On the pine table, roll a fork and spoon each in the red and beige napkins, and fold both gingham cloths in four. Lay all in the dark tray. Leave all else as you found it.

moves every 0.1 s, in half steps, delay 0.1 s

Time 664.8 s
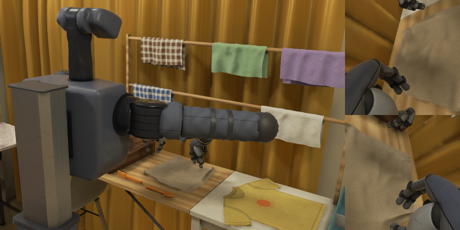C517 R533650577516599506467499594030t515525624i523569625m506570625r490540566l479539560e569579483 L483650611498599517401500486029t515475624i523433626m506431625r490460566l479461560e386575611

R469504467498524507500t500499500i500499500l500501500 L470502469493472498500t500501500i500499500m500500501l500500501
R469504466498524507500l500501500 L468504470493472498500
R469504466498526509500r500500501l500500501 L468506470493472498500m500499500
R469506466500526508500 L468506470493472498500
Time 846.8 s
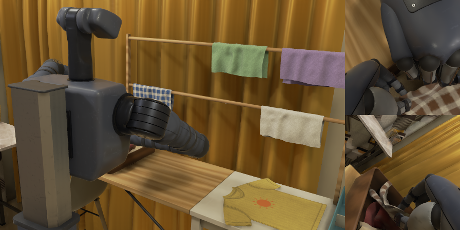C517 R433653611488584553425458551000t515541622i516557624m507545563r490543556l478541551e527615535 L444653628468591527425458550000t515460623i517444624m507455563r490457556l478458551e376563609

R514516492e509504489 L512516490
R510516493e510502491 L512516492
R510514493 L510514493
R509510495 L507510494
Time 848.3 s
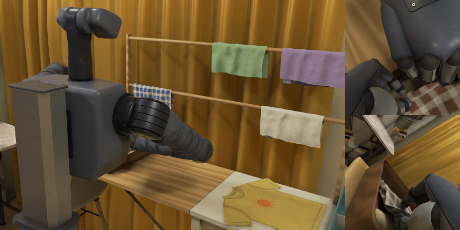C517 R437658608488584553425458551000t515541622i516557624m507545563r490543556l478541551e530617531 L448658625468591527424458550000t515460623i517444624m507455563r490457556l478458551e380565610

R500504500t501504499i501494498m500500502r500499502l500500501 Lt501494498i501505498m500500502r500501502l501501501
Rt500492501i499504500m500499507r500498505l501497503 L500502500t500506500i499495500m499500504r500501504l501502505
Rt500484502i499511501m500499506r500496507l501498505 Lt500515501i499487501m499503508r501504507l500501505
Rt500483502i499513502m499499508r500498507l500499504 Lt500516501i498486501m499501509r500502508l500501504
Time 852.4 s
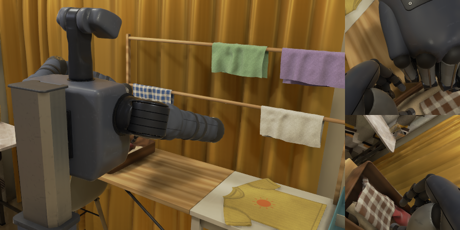C517 R446641605495588548423466553019t515523624i515571625m506543574r490540566l479539559e539599535 L455641622475594523422466552019t515477624i516429625m506457574r490460566l478461559e379559609

R537480483494512502500 L491492498499500496500
R547474477493516504500 L487488500497500497500
R556472472491518505500 L485488500497498497500
R565468472489520505500 L483488499497498497500
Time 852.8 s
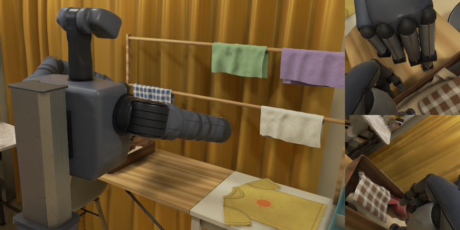C517 R455637600497590544429467563020t515523624i515571625m506543574r490540566l479539559e545598530 L453640622477595522421469552020t515477624i516429625m506457574r490460566l478461559e376559609

R570466468488522508500 L481486499496500495500
R573464465488524508500 L479484500496498495500
R577462464488526508500e545466442 L479484500496498495500
R578460466488526510500e544462439 L481486499496500495500
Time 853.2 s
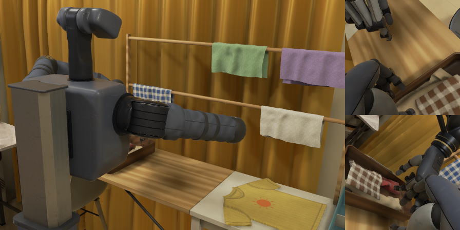C517 R471629593499593537443469577020t515523624i515571625m506543574r490540566l479539559e555593519 L449636622480596519419473552020t515477624i516429625m506457574r490460566l478461559e369559607

R578462466490526509500e542466433 L479486500496498495500
R575464465490524509500 L479486500496498495500
R574464467490524509500 L481486499496498495500
R568468469493522511500 L481486499496500495500
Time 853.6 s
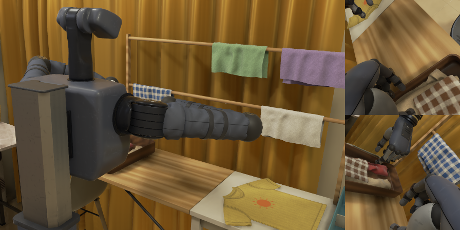C517 R488621585498595530462472588020t515523624i515571625m506543574r490540566l479539559e564586505 L445633621484597516417478552020t515477624i516429625m506457574r490460566l478461559e363559606

R560470471495520510500 L484488501497500497500
R549474477494516508500 L487490500497498497500
R543480483495514506500 L490492501
R530486489497510503500 L492494500499500498500
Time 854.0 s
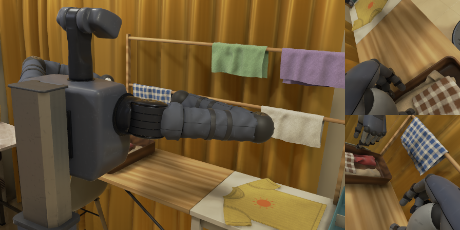C517 R500614579495596526477473594020t515523624i515571625m506543574r490540566l479539559e568581490 L441631621487598514416482552020t515477624i516429625m506457574r490460566l478461559e358560604

R519490492499506502500 L494496500
R509496495
hold
hold
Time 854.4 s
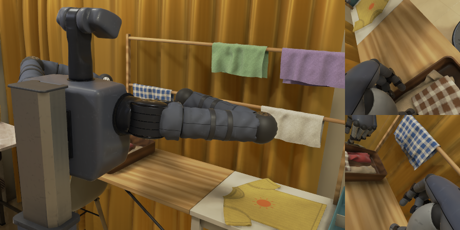C517 R504613577495596526481474595020t515523624i515571625m506543574r490540566l479539559e569580485 L440630621488598514416482552020t515477624i516429625m506457574r490460566l478461559e356560603

hold
L506498498499500496500
L517492495497500490500e498496499
L530484489497500482500e498496499
L545472484496500474500e498498499
L559462480494500466500e498500499
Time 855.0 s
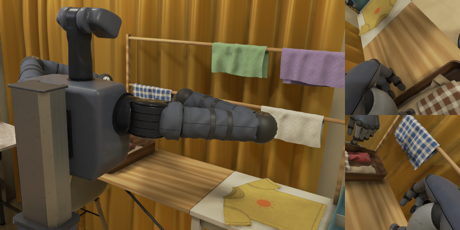C517 R504613577495597526481474595020t515523624i515571625m506543574r490540566l479539559e569580485 L444628620495599512415489552020t515477624i516429625m506457574r490460566l478461559e356559603

L571448481493498456500e500502500
L578432483491494450500e496504499
L580420488492488446500e493502498
L579408497493482444500e493504498
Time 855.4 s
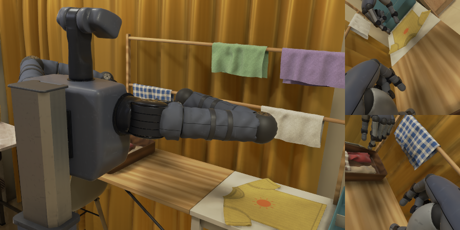C517 R504613577495596526481474595020t515523624i515571625m506543574r490540566l479539559e569580485 L461617616526596507416519550020t515477624i516429625m506457574r490460566l478461559e356559603

L571398508494476445500e493504498
L560396519493470448500e493504498
L548400534491462450500e493504498
L532408545491456457500e493504498
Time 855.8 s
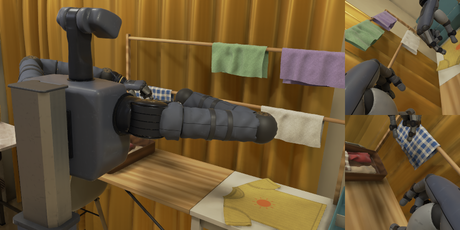C517 R504613577495596526481474595020t515523624i515571625m506543574r490540566l479539559e569580485 L478594618560579511423554534020t515477624i516429625m506457574r490460566l478461559e355559603

L516422554490452467500
L502442556487450479500
L490464555484452488500e496508499
L479484548483454499500e491510498
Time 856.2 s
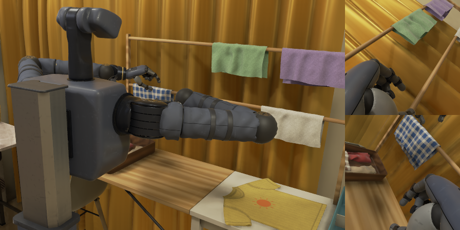C517 R504613577495596526481474595020t515523624i515571625m506543574r490540566l479539559e569580485 L483577629571564529433574502020t515477624i516429625m506457574r490460566l478461559e354559603

L470504540481458508500e498504499
L468516526479462515500e496502499
L465526515479468521500e496504499
L466534504480476523500e498500499
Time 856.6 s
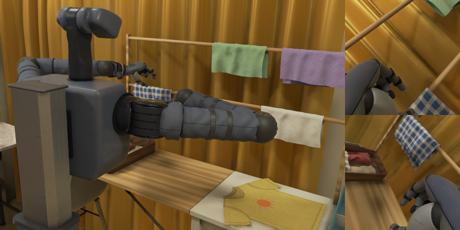C517 R504613577495596526481474595020t515523624i515571625m506543574r490540566l479539559e569579485 L476577639557572541434569470020t515477624i516429625m506457574r490460566l478461559e353560602

L467534495482482522500e498500499
L470530490484488522500e498500499
L474526489485492521500e500500500
L480518489490494516500
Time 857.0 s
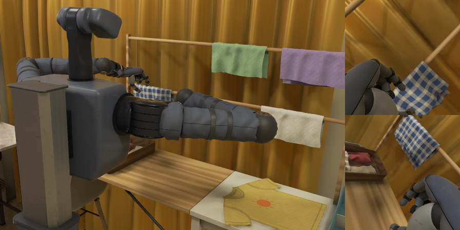C517 R504613577495596526481474595020t515523624i515571625m506543574r490540566l479539559e569580485 L468585638537585536429551451020t515477624i516429625m506457574r490460566l478461559e352561602

L487512491493496511500
L494506495
L499502498
hold
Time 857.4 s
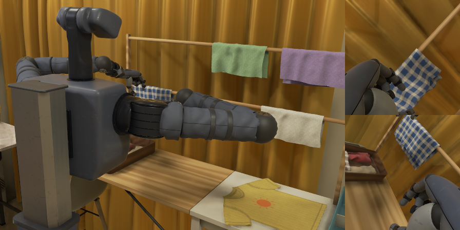C517 R504613577495596526481474595020t515523624i515571625m506543574r490540566l479539559e569580485 L465588636529590532427542446020t515477624i516429625m506457574r490460566l478461559e352560602

hold
R498494507499504502500 L497498503501498502500
R497488518497508505500 L494498508499496502500
R495480531498512507500 L490498516499492504500
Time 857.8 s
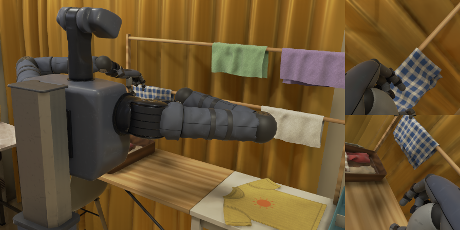C517 R504612578494597525483474595020t515523624i515571625m506543574r490540566l479539559e569579486 L464588637528591532427542446020t515477624i516429625m506457574r490460566l478461559e352560602

R494472543497516509500 L484496522500488506500
R491464553497520511500e489484560 L480494525498488507500
R491460559498524513500e484482565 L479494527496486507500
R489460562498526515500e477482570 L479492527496484507500
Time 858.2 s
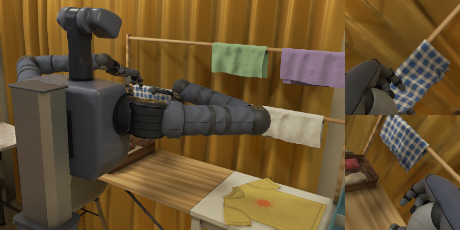C517 R502605589490597524498476597020t515523624i515571625m506543574r490540566l479539559e567578497 L460587642521592533430538439020t515477624i516429625m506457574r490460566l478461559e353559602

R488460564498526515500 L481492527496484507500
R487462562500524513500 L483494526498486509500
R486466558502522512500 L485494526498488507500
R485468555503522510500 L488494522497488505500
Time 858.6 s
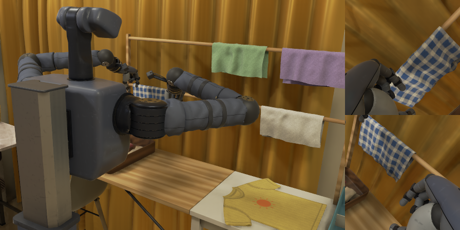C517 R499597603484595525519478596020t515523624i515571625m506543574r490540566l479539559e562574512 L456586648512594532436532430020t515477624i516429625m506457574r490460566l478461559e354556602

R483470555503522510500 L489494520496490507500
R481472560503520510500 L489494520496490507500
R477472563503520510500 L490494522496490507500
R477472561505522509500 L492494521497490505500
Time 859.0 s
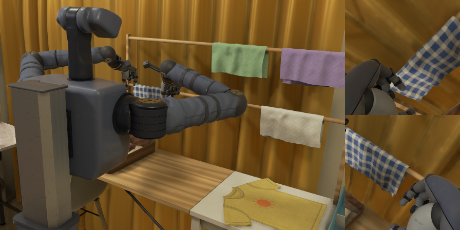C517 R495590616481594529536479591020t515523624i515571625m506543574r490540566l479539559e554572524 L453585652504595530440527424020t515477624i516429625m506457574r490460566l478461559e357555603

R478474559505520509500 L493494519497492505500
R478476553504518507500e460484541 L493494517497492505500
R482480545504516505500e461482537 L496494514497492505500
R486486531503510503500e472490525 L497496509
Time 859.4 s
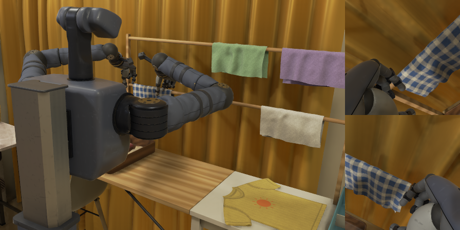C517 R490585629480592535550479584020t515523624i515571625m506543574r490540566l479539559e545569535 L451583657499596528444522420020t515477624i516429625m506457574r490460566l478461559e360553603

R491490519503506503500e485496513 L498498507499498502500
R497494509
hold
hold
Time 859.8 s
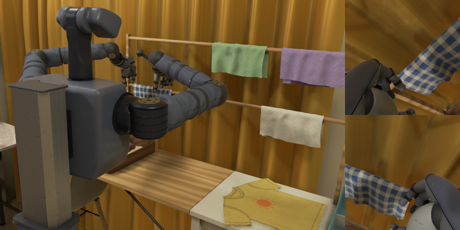C517 R488583633479591537554479581020t515523624i515571625m506543574r490540566l479539559e540567539 L451583658497596527445521419020t515477624i516429625m506457574r490460566l478461559e361552604

R504496507502500501500t500504500i500497500 L502496508t500498500i499502500
R509494516505500503500t500505500i500496500 L507492517501498502500t500496500i500504500m500500499r500500499l501500500
R514492525509498502500i500496500 L515490529500498506500t500499500i500502500m500499500r501500500
R520490532511498503500t500502500i500499500 L519490536500500508500t500495499i500505499m500500499r500500499
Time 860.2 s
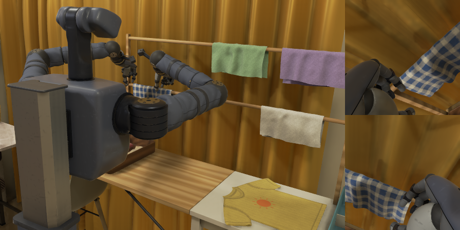C517 R490582635478589539554478581015t515526624i515569625m506543574r490540566l479539559e540568539 L452582660495596527446520418016t515475624i515431625m506457574r490460566l479461559e363552604

R522492533511498503500t500506499i500494499m500500499r500500499l500500499 L519490536500500506500t500501500i499500500m500500501r500499500
R520494532509498502500t500501500i500498500m500501500r500501500l500499500 L517492535499498504500r499500500
R516496531507498502500t500506499i500494499m500500499r500500499l500500499 L514496531t500498500i500503500m500499500r500500499e530494503
R514498527506500500500t500499500i500501500m500500501r500500501l500500501 L512500526501500502500t500501500i501500500m500499500r500501500e526494503
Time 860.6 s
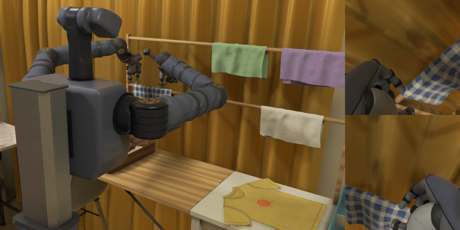C517 R494580643476586545553473580009t515530624i515565625m506543574r490540566l479539559e540569540 L456580668491596526445517418016t515475624i515431625m506457574r490460566l479461559e372551606

R516502524t500506499i500495499m500500499r500500499l500500499 L513500523t500495499i501506499m500500499r500500499
R518502524504500499500t500498501i500500501m500500501r500500501l500500501 L515502523t500501500i500499500m500500501r500500501
R517504522t500503499i500497499m500501500r500500499 L515504521500500500500
R515504521504500501500t500496501i500502501m500500501r500500501e497498503 L512502517t500503501
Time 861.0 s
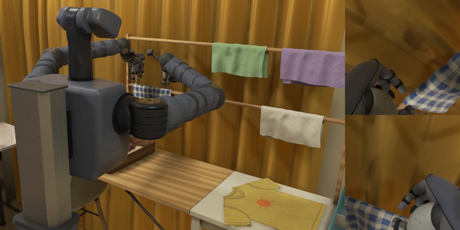C517 R498580649476585548553470579006t515532624i516563625m506543574r490540566l479539559e539570541 L459581674490596526445516418012t515472623i516434625m506457574r490460566l479461559e377550607

R508502514 L508500512500500500500
R504500507 L504500507
R501498504t500499500
L500500500
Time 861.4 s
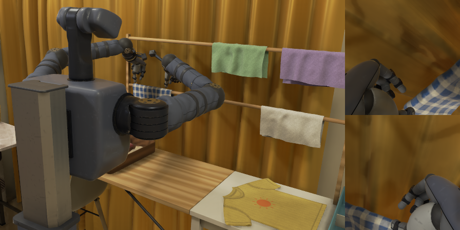C517 R499581652476584549553469579010t515529624i516565626m506543574r490540566l478539560e538570541 L460581676490596525445516418016t515475624i516432625m506456575r490460566l479461559e381551607

R500500500
hold
L500500500
R502500501 L501502502
R503502503 L502504506
R504504507 L503506510
